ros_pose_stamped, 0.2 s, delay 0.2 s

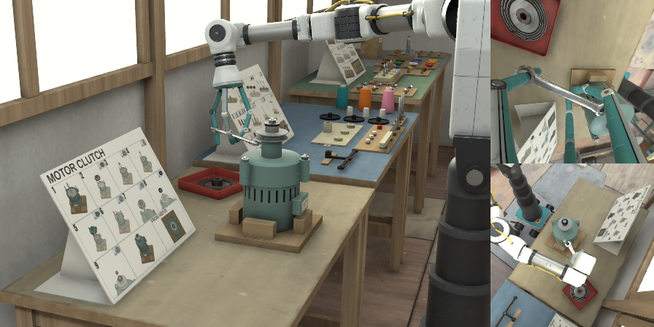R 619 -338 196, -21 19 -96, -84 46 28, 48, tips 0 -78 198, -1 1 197, -12 -1 199. Base. Camera 59 1417 696, 28 -91 -29, -96 -29 1
pose: {position: {x: 0.6187, y: -0.3380, z: 0.1963}, orientation: {x: 0.499, y: -0.855, z: -0.138, w: 0.042}}
gripper: {position: 0.0478}
thumb: {thumb_x: 0.0000, thumb_y: -0.0776, thumb_z: 0.1979}
index: {index_x: -0.0009, index_y: 0.0011, index_z: 0.1966}
middle: {middle_x: -0.0119, middle_y: -0.0014, middle_z: 0.1990}
base: {forward: 0.0000, left: 0.0000, turn_left: 0.000}

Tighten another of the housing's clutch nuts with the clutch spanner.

pose: {position: {x: 0.6231, y: -0.3382, z: 0.1993}, orientation: {x: 0.499, y: -0.854, z: -0.139, w: 0.043}}
gripper: {position: 0.0428}
thumb: {thumb_x: 0.0000, thumb_y: -0.0701, thumb_z: 0.1996}
index: {index_x: -0.0026, index_y: 0.0015, index_z: 0.1963}
middle: {middle_x: -0.0094, middle_y: -0.0007, middle_z: 0.1984}
base: {forward: 0.0002, left: 0.0001, turn_left: 0.000}
